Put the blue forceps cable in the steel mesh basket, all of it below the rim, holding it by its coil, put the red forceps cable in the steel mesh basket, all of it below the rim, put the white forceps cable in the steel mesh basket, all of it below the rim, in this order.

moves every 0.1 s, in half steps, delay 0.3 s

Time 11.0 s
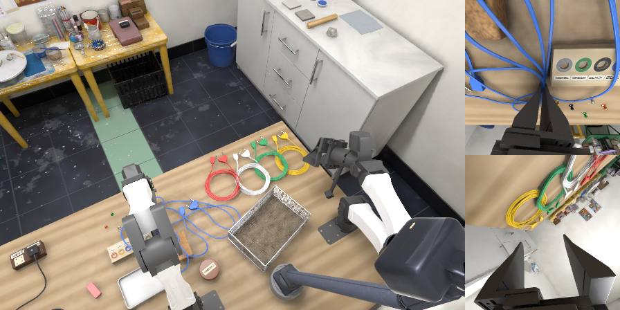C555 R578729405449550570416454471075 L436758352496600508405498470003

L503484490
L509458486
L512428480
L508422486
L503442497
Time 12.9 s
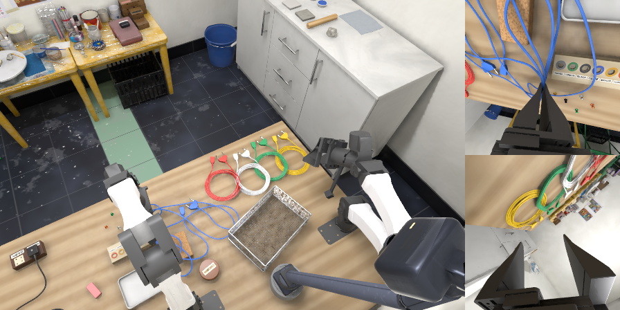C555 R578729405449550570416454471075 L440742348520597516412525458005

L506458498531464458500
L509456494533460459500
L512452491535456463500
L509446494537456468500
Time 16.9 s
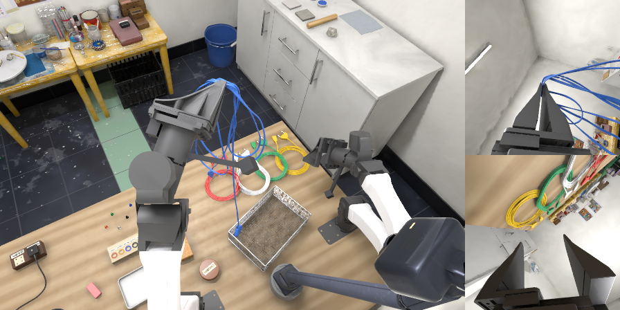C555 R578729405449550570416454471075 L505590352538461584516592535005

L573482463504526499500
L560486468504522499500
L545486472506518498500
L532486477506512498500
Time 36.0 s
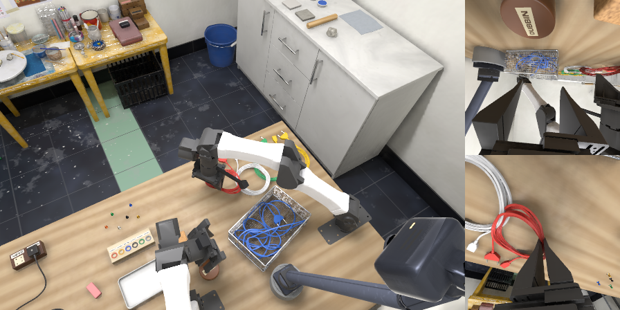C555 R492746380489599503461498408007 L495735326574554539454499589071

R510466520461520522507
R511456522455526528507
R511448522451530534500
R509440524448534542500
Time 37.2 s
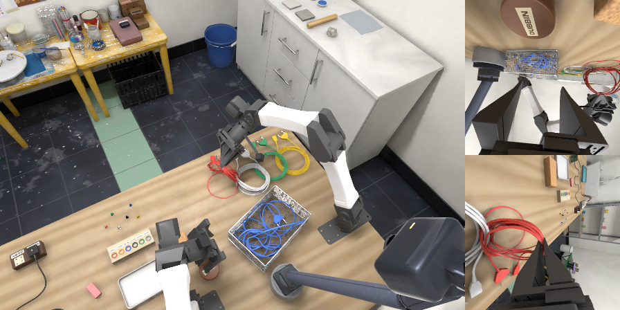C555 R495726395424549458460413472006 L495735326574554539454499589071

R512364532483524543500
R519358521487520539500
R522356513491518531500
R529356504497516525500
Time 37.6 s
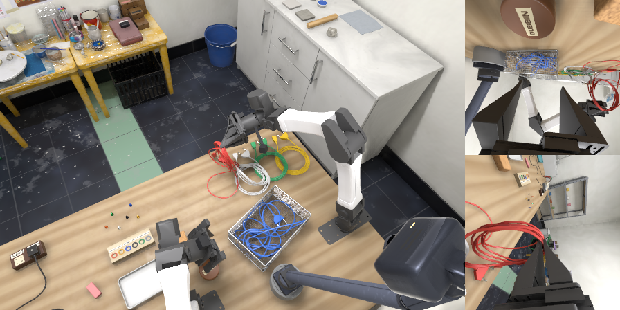C555 R494706404405516472485401494006 L495735326574554539454499589071

R536362492499516520500
R544370476500514517500
R556380461500514517500
R569396445501512514500
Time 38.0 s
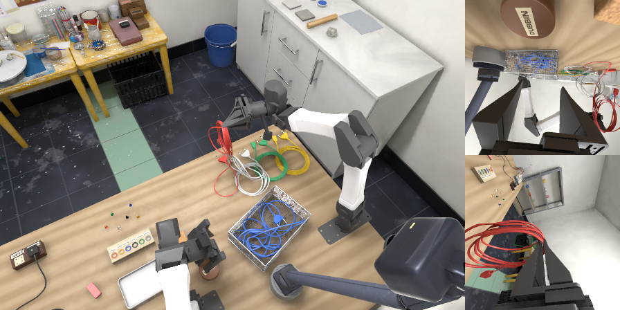C555 R498680406401497484503400502006 L495735326574554539454499589071

R577414433501512513500
R583430422499514513500
R587446415497514514500
R591462409498512516500
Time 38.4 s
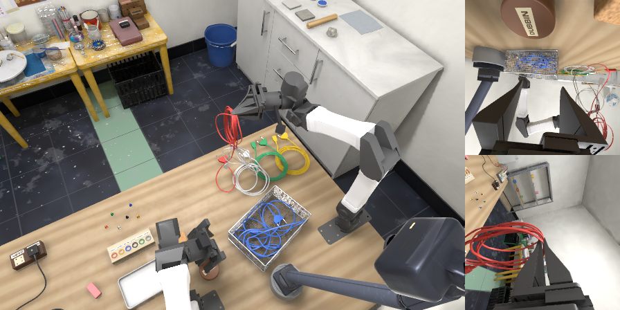C555 R507663398401489490511401500006 L495735326574554539454499589071

R593476402498510518500
R589486403498508518500
R582492412498508516500
R571496423497508514500
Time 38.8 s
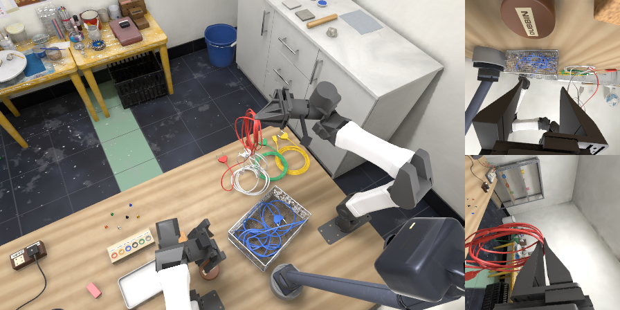C555 R526652380402479499521402499006 L495735326574554539454499589071

R562500433496506512500
R552502445496504512500
R545500455497504510500
R534498465497502508500
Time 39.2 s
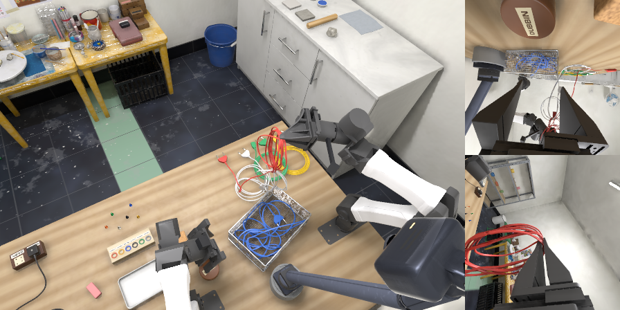C555 R538651366404471503529404497006 L495735326574554539454499589071

R528496472498502507500
R518498485
R508500493
hold
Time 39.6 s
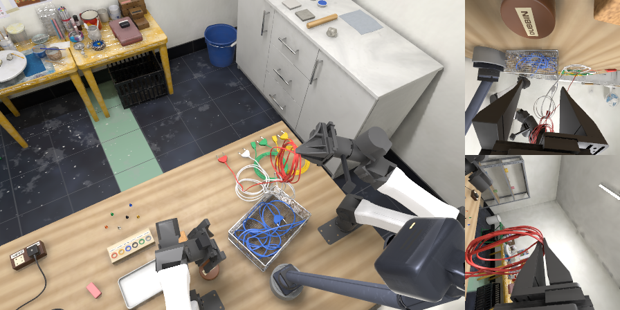C555 R546651358406466505534406498006 L495735326574554539454499589071

hold
hold
hold
hold
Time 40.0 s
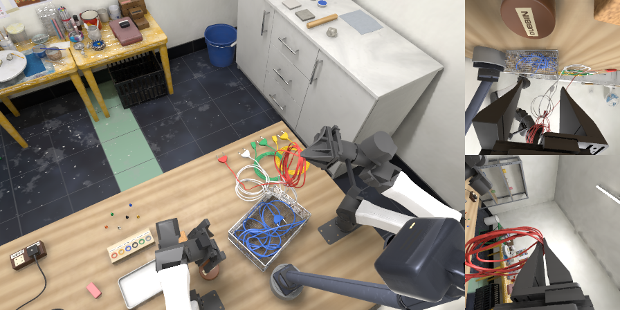C555 R547651356406465505535406498006 L495735326574554539454499589071

hold
hold
hold
hold
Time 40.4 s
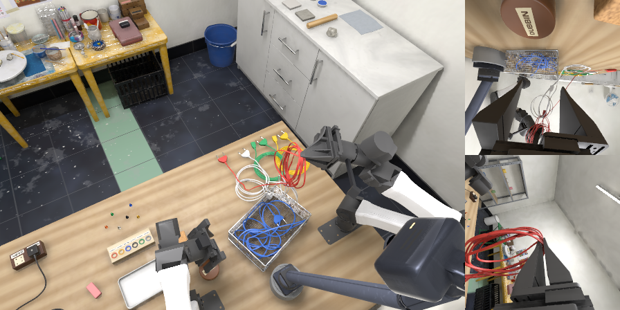C555 R547651356406465505535406498006 L495735326574554539454499589071

hold
hold
hold
L506496521490500502497
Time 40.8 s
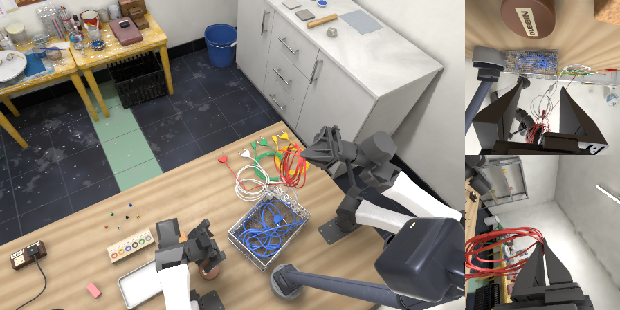C555 R547651356406465505535406498006 L495735326574554539454499589071

L509488550480498508500
L510480586474494517497
L510478612473490524500
L512484624473484525497
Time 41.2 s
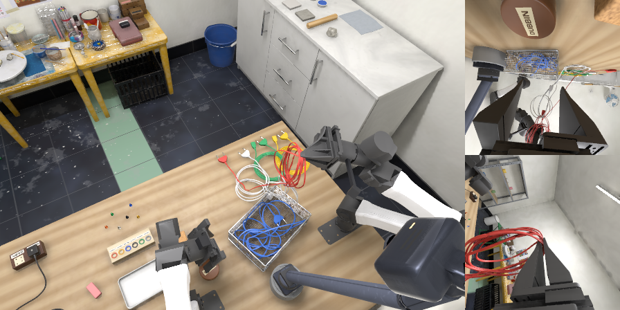C555 R547651356406465505535406498006 L495735327574556536454504589068

L513490628475478525500
L513496628479472523497
L513500628482468524500
L515504627487462522497
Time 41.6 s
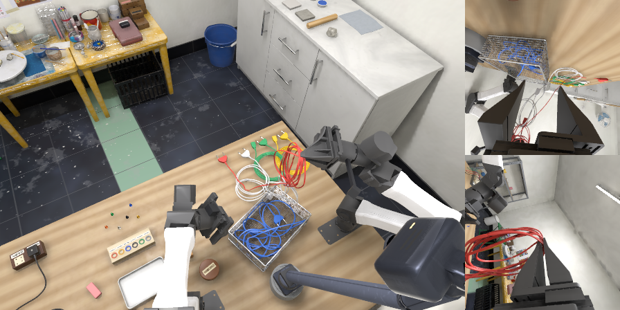C555 R547651356406465505535406498006 L497731347563572530446514583062

L516510625491458521500
L515520621494454517497
L514528619496450517500
L513538611501446514497
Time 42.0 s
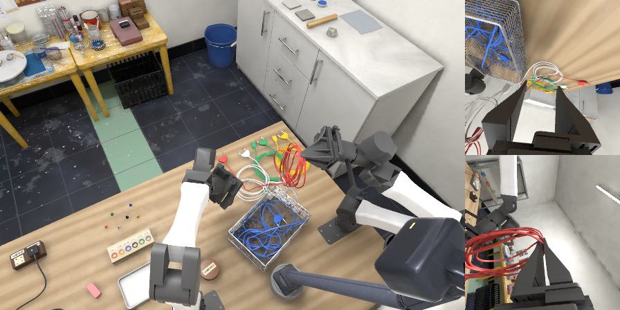C555 R547651356406465505535406498006 L500731370545583533427513567056

L513546604504444511500
L510554593508444510497
L509558583509446507500
L508554564510454505497
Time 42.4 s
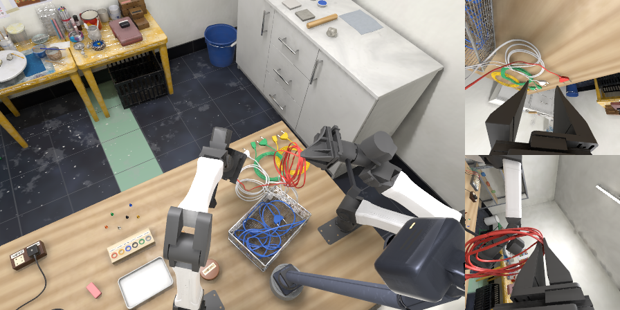C555 R547651356406465505535406498006 L502737390523588542408506538050

L507542546510466503500
L507524529507480502497
hold
L504504511503498501497
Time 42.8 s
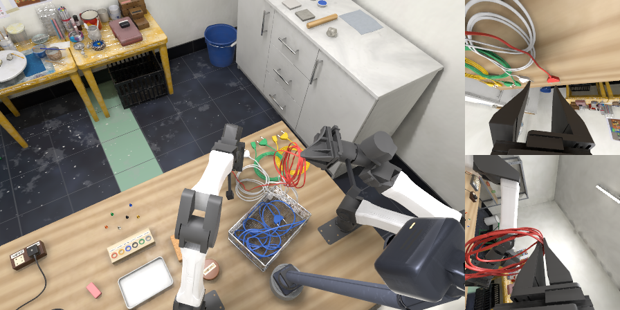C555 R547651356406465505535406498006 L502746403504586551400501507044

hold
L504506511
L505520519
L505536530
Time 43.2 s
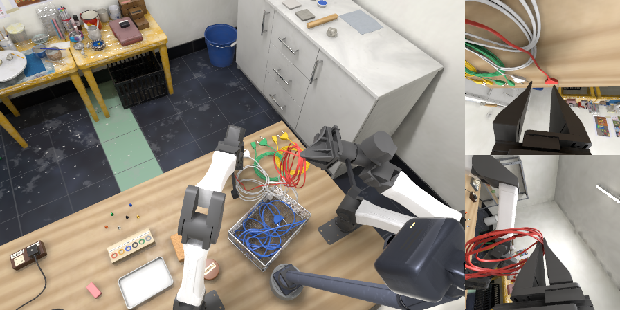C555 R547651356406465505535406498006 L502748405501585552400500501038

L504544533
L503542531503500501497
L501534525
L501528519
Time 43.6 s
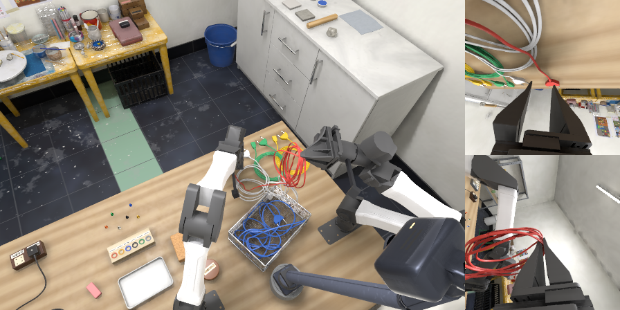C555 R547651356406465505535406498006 L503752408501585552400500501038

L500524515
L497520510
hold
hold
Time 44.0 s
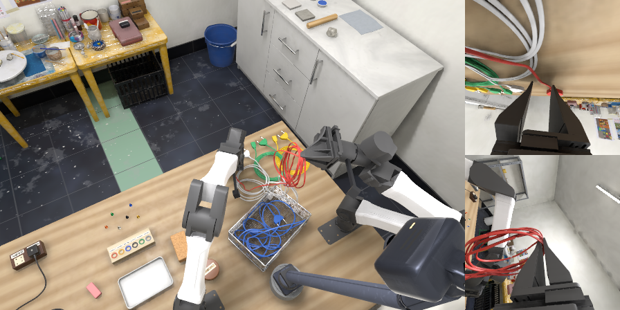C555 R547651356406465505535406498006 L503758411501585553400500501035

hold
L496516500496500501497
L496516500496500501496
hold
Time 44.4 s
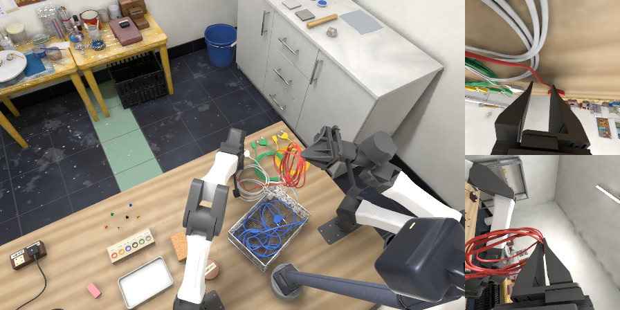C555 R547651356406465505535406498006 L504758412501584554400501501035

L496512500499500503497
hold
L494514500498500501497
hold
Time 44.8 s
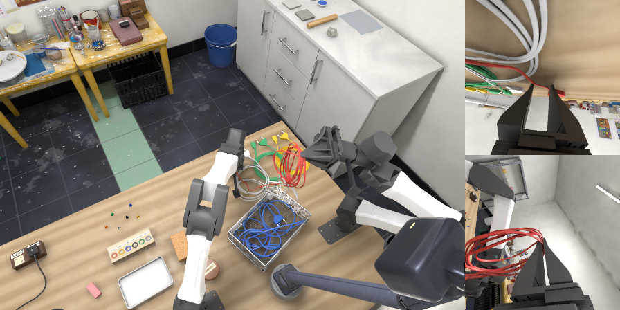C555 R547651356406465505535406498006 L504758412501584554400500501028

L497512499498500501497
hold
L496514500498500501497
hold
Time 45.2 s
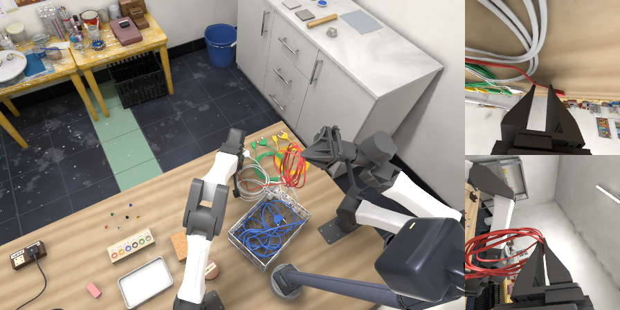C555 R547651356406465505535406498006 L504758412501584554400500501022

L496512500498500501497
hold
L497514499498500501497
hold
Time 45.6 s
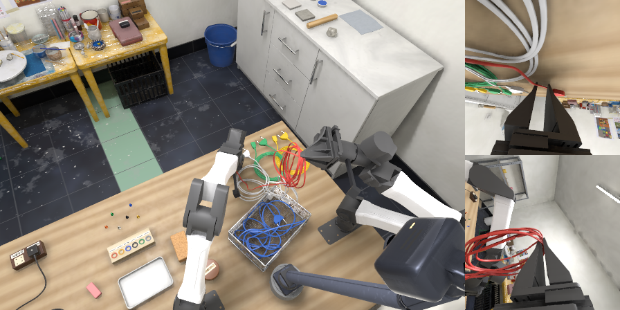C555 R547651356406465505535406498006 L503758412501584554400501500016

L496512500498500501497
hold
L497514499498500501497
hold
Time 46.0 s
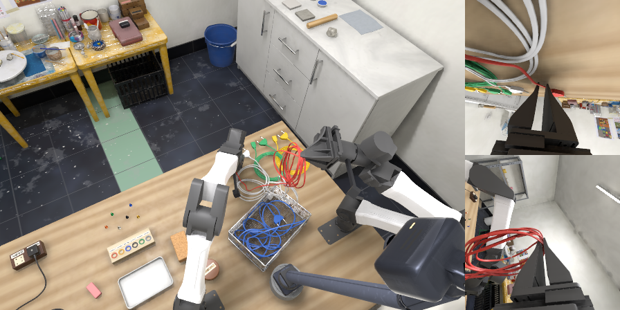C555 R547651356406465505535406498006 L503758412501584554400500500010

L496512500498500501497
hold
hold
L497510499
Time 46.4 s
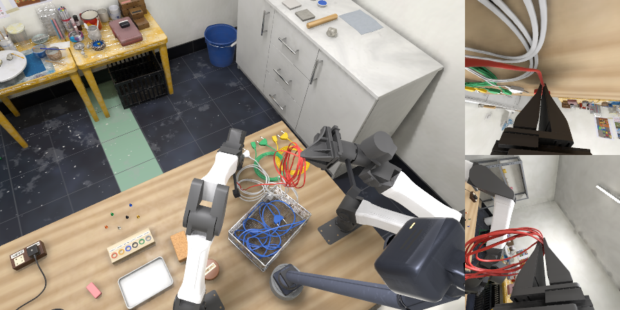C555 R547651356406465505535406498006 L503758412501584554400500500001

L497490499
L495464498496500501508
L497432497498500501500
L501408497502500499508
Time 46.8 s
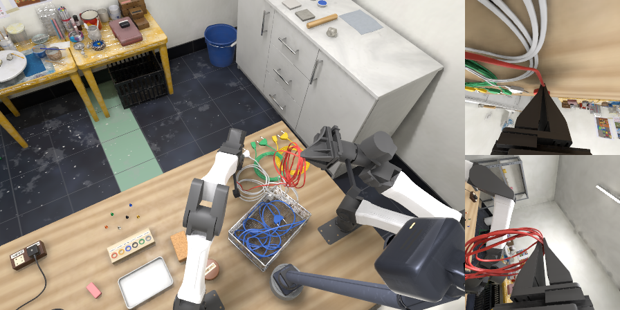C555 R547651356406465505535406498006 L503758412501584554400500500001

L501418502
hold
L499462509
hold
